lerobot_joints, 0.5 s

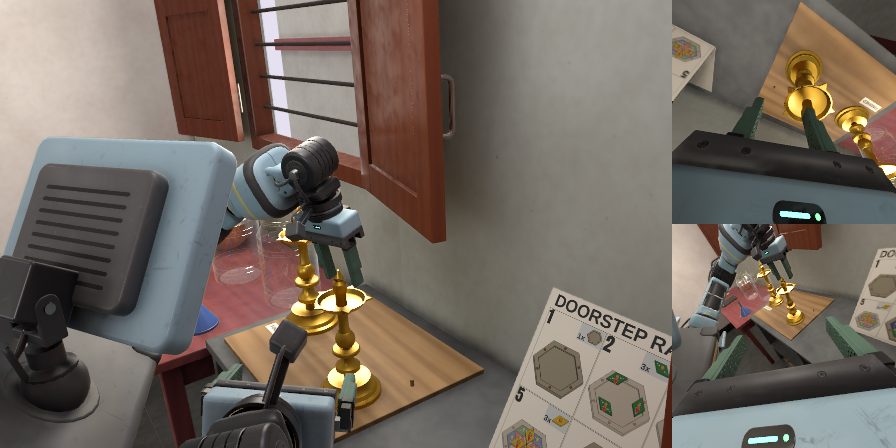R joints 102 36 -24 130 -83 68 18, 405 -57 361, 20 94 -28, 96 -24 -11, 110. L joints 156 55 -90 98 -77 109 -99, 508 338 293, 17 7 -98, -61 79 -5, 55. Torso joints 295. Base. Camera 420 -587 718, 9 94 -34, 99 -12 -9
{"right_j1.pos": 102.3, "right_j2.pos": 36.3, "right_j3.pos": -24.2, "right_j4.pos": 129.7, "right_j5.pos": -83.2, "right_j6.pos": 68.1, "right_j7.pos": 17.6, "right_grip.pos": 100, "left_j1.pos": 156.5, "left_j2.pos": 55.3, "left_j3.pos": -89.9, "left_j4.pos": 97.7, "left_j5.pos": -77.5, "left_j6.pos": 109.1, "left_j7.pos": -98.6, "left_grip.pos": 50, "t1.pos": 295.4, "forward.pos": 0.0, "left.pos": 0.0, "turn_left.pos": 0.0}

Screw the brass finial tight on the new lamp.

{"right_j1.pos": 102.3, "right_j2.pos": 36.3, "right_j3.pos": -24.3, "right_j4.pos": 129.7, "right_j5.pos": -83.3, "right_j6.pos": 68.1, "right_j7.pos": 17.6, "right_grip.pos": 100, "left_j1.pos": 157.2, "left_j2.pos": 50.7, "left_j3.pos": -89.1, "left_j4.pos": 107.4, "left_j5.pos": -83.0, "left_j6.pos": 103.9, "left_j7.pos": -86.4, "left_grip.pos": 50, "t1.pos": 295.8, "forward.pos": 0.0, "left.pos": 0.0, "turn_left.pos": 0.0}
